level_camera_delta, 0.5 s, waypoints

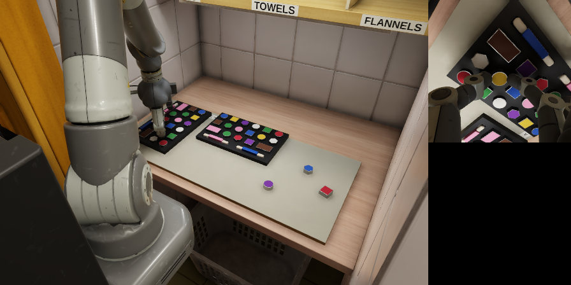R -195 597 832, 0 100 0, -12 0 99, 22, tips 0 -24 176, 30 113 165, 0 22 178, -30 113 166. Camera 647, -3 63 78, 100 4 0

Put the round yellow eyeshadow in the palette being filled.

R501503500500500500483t500517494i500497503m500475489r500494504
